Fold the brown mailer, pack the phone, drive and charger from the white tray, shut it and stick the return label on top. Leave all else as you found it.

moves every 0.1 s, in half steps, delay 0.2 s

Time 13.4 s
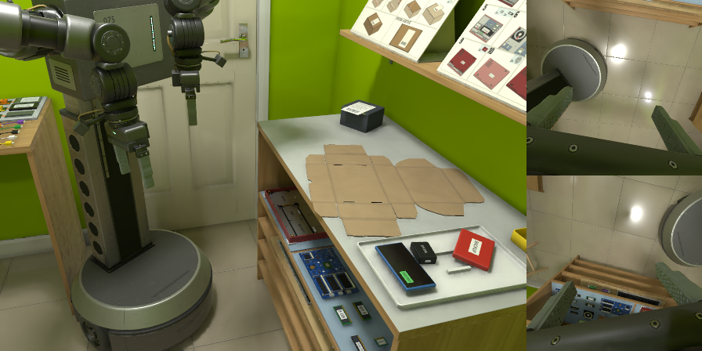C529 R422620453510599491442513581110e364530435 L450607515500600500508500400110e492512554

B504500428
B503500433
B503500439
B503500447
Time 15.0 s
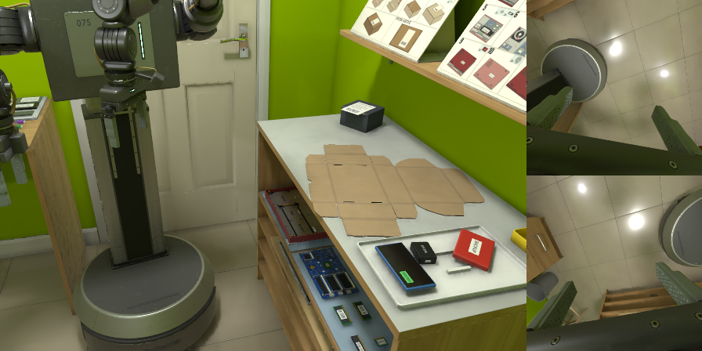C529 R376620436506599487477514596110e317530438 L425607483500600500470500405110e480512500

R502500499 B562500499
B566500499
B568500499
B567500500
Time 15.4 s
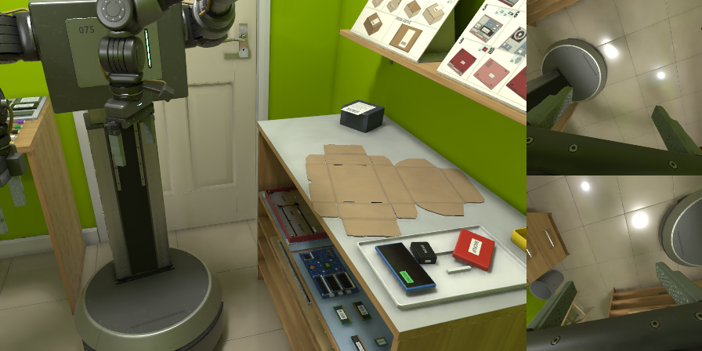C529 R388620409506599487478514597110e327530414 L437607456500600500469500405110e490512475

B565500500
B561500500
B556500499
B549500499
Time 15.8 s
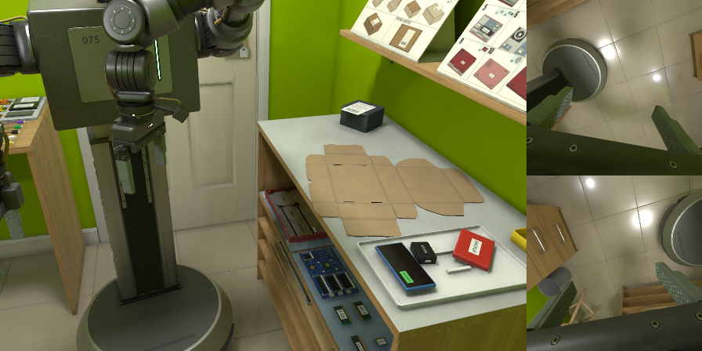C529 R398620386506599488478513597110e339530388 L448607432500600500469500405110e502512449

B540500500
B530500500
B521500500
B511500500
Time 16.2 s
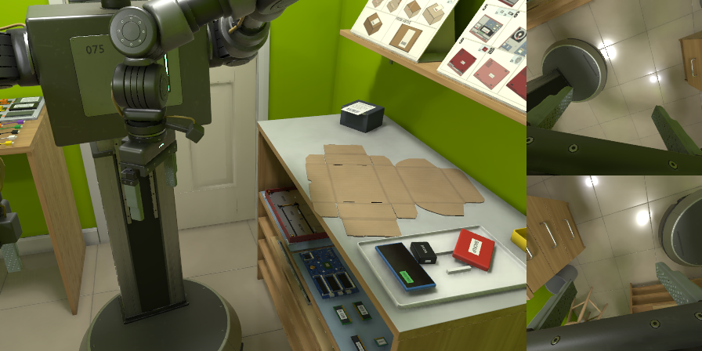C529 R406620367506599488478513597110e346530372 L456608414500600500469500405110e509512433

B503500503
B500500509
B500500517
B500500524
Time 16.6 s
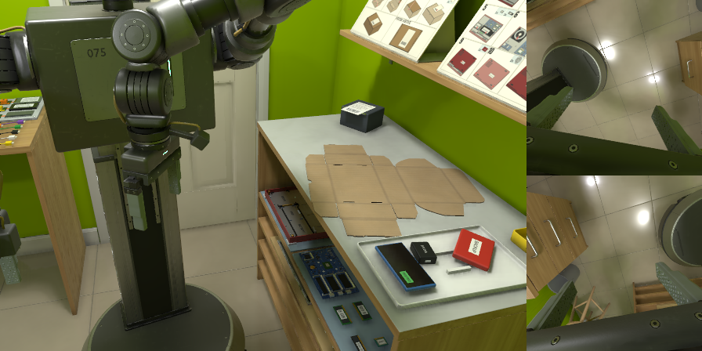C529 R408620364506599488478513597110e348530369 L458607411500600500470500405110e511512431

R506500498 B501500531
B502500538
L503500501 B502500545
B501500551
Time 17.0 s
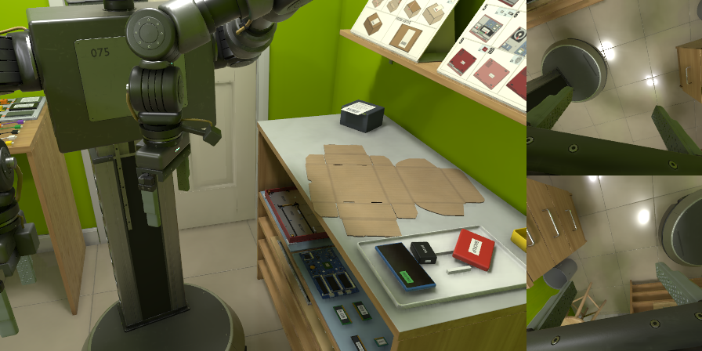C529 R419620363507599488470513594110e361530362 L465607413500600500477500403110e517512439

L503500501500498500500 B502500556
R503500501 B502500561
L501500502 B502500567
L501500502 B502500571
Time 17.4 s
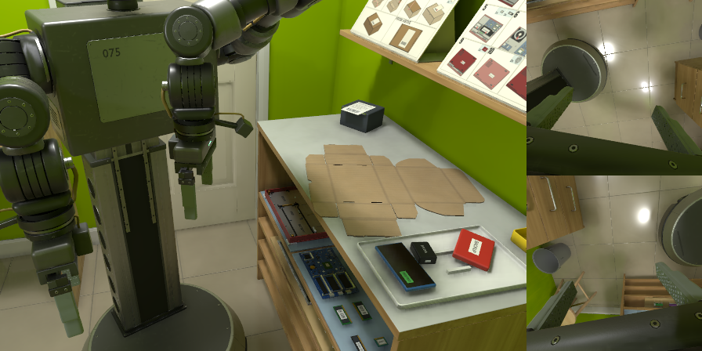C529 R441620364509599489456513589110e385530353 L478607421500600500493500400110e527512455

R501498502 B503500575
B503500578
B503500580
B503500581
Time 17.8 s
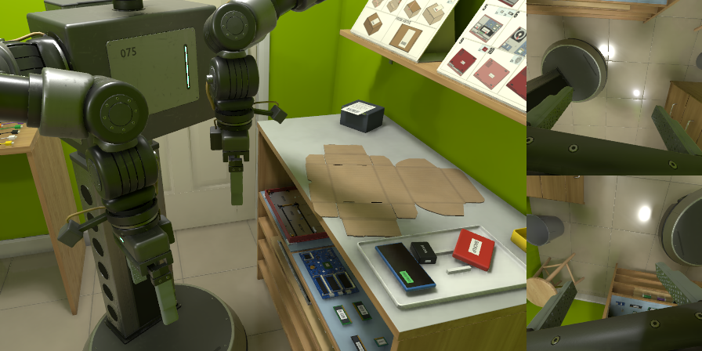C529 R471620370511599492437513577110e420530348 L495607434500600500515500401110e535512479

B503500584
B503500584
B503500585
B503500583
